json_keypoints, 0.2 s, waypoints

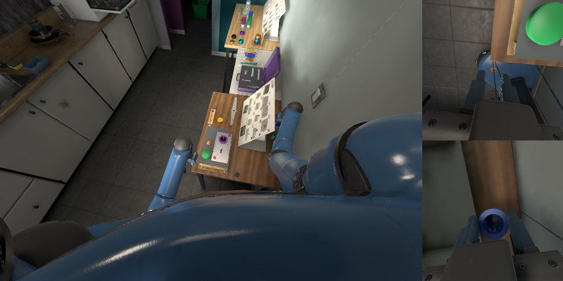R 522 -573 117, 24 -17 -96, -41 -91 6, 46. L 384 41 127, 0 0 -100, -50 -86 0, 24. Base. Camera 93 -14 905, 45 -10 -89, -22 -98 0
{"right": {"points": [494.1, -553.4, 231.9, 535.8, -543.3, 115.1, 509.0, -603.5, 119.0]}, "left": {"points": [384.1, 41.1, 246.8, 373.2, 22.0, 126.7, 395.5, 60.4, 126.8]}, "base": [0.0, 0.0, 0.000]}

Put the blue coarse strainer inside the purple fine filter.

{"right": {"points": [461.8, -541.2, 239.7, 502.3, -535.9, 123.4, 478.3, -586.6, 126.3]}, "left": {"points": [383.6, 41.1, 247.0, 372.8, 22.0, 127.0, 395.1, 60.3, 127.1]}}
